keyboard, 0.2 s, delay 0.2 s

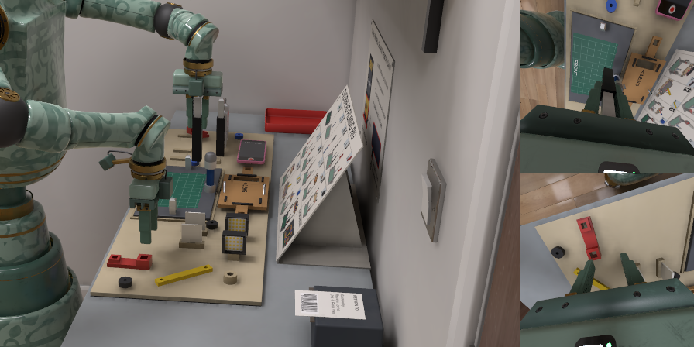R -191 667 1256, 0 100 0, 7 0 100, 47. L -124 559 1604, -1 100 1, 100 1 -4, 21. Base. Camera 741, 2 39 92, 100 -4 0

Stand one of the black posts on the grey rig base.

R> a1 f2 s5 L> a11 f3 s43 x21
